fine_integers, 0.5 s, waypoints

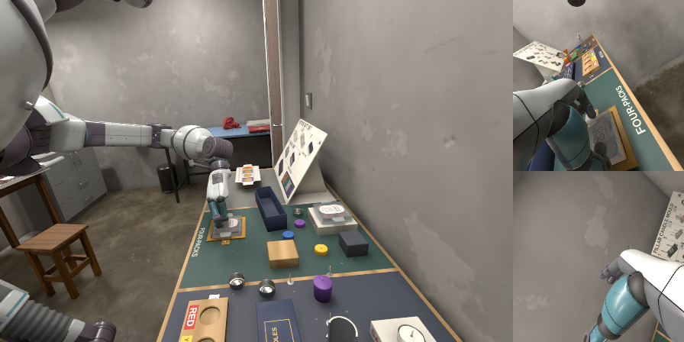R 713 -262 558, 85 52 -5, 50 -84 -21, 119, tips 21 -14 152, 30 130 154, 6 130 155. L 594 94 31, 3 -9 -100, 7 99 -9, 30, tips 24 -23 134, 24 -93 136, 8 -54 93. Camera 609 -574 438, 16 93 -34, 98 -20 -8
71253,-26200,55833,-19371,-3245,-17373,11900,2133,-1356,15192,2994,12956,15361,576,13024,15452,59406,9446,3054,1037,30987,-1408,2993,2379,-2319,13436,2430,-9294,13593,826,-5411,9289

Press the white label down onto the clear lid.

71179,-26181,55879,-19386,-3230,-17383,11900,2125,-1353,15192,2996,12954,15362,572,13023,15453,59929,9323,3281,2355,28419,-808,3110,2355,-2232,13423,2434,-9302,13588,829,-5416,9207
